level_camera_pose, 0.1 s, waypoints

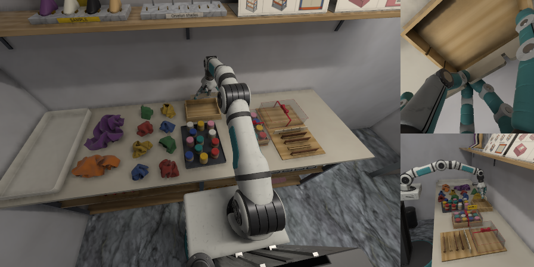R 55 678 843, -3 98 19, -16 -19 97, 3, tips 0 -7 146, 93 -30 144, 7 9 147, -7 9 147, -93 -30 143. Base. Camera 853, 0 81 59, 100 0 0
R514670461497598519484481597003t500500500i500500500m500500500r500500500l500500500 B500500500

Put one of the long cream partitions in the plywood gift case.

R514669461497598518485481597000t500507496i499500500m496496497r504496497l501500500 B524554486
